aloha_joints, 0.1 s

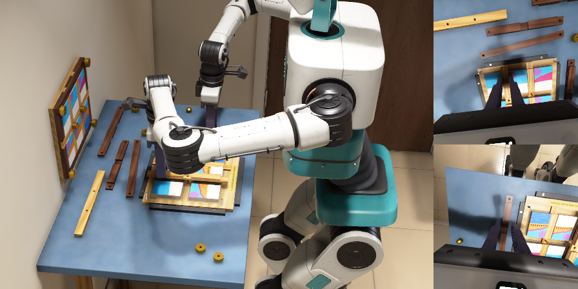R joints 74 49 -91 126 -107 85 -101, 342 -172 42, 0 0 -100, 1 100 0, 31. L joints 81 18 -93 91 -99 85 73, 452 40 56, 0 1 -100, 1 -100 -1, 19. Torso joints 308. Base. Camera 174 1424 1207, 8 -79 -60, -99 -11 1
[1.414, 0.317, -1.616, 1.584, -1.719, 1.485, 1.283, 0.15, 1.286, 0.849, -1.593, 2.194, -1.860, 1.489, -1.770, 0.24, 0.308, 0.000, 0.000, 0.000]

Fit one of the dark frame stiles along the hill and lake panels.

[1.414, 0.315, -1.616, 1.580, -1.720, 1.484, 1.282, 0.07, 1.278, 0.844, -1.628, 2.177, -1.890, 1.455, -1.771, 0.24, 0.308, 0.000, 0.000, 0.000]
